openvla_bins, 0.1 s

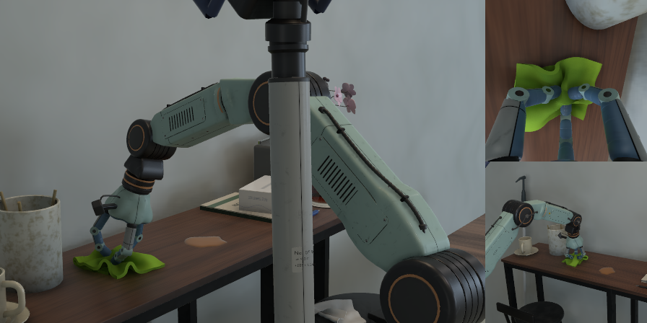R -254 188 1586, -33 91 25, -37 -37 85, 11, tips 0 -16 141, 10 5 138, -11 6 139. Camera 1539, -1 -98 -22

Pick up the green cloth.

129 130 129 128 128 128 0 128 126 129 131 130 130 125 130 130
